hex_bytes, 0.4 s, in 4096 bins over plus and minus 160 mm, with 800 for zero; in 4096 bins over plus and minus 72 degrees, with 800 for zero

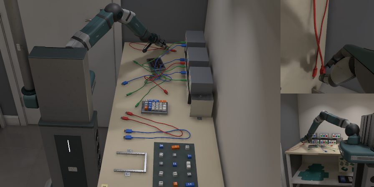R 174 1133 2024, 78 62 8, -10 0 100, 3, tips 15 34 124, 16 60 125, 7 44 64. Base. Camera 1184, 0 60 80, 100 0 0

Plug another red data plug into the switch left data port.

7D68037CB800800800FFF8008008008008008007F480D7F5800800800
